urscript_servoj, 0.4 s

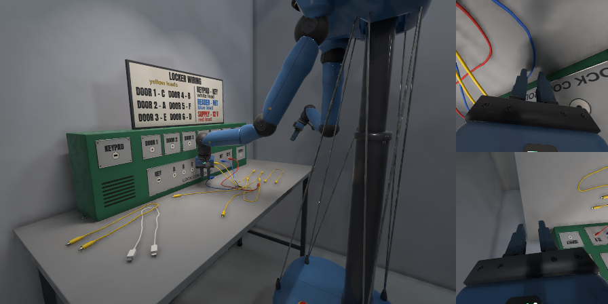R joints 56 -6 122 26 -102 -56, 352 -449 989, 46 7 -88, -15 99 0, 28. L joints 7 21 62 18 -73 -60, 602 213 836, 22 -27 -94, 76 64 -1, 22. Torso joints 780. Base. Camera -133 1027 1157, 57 -80 -17, -81 -58 -2
servoj([0.9773, -0.1031, 2.1335, 0.4467, -1.7838, -0.9741]) # right
rq_move(178) # right
servoj([0.1199, 0.3693, 1.0891, 0.3076, -1.2784, -1.0526]) # left
rq_move(195) # left
set_torso([0.780])
set_base([0.000, 0.000, 0.0000])

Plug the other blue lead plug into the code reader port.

servoj([0.1205, 0.3881, 0.9896, 0.3157, -1.1994, -1.0791]) # left
set_base([0.000, 0.000, -0.0002])
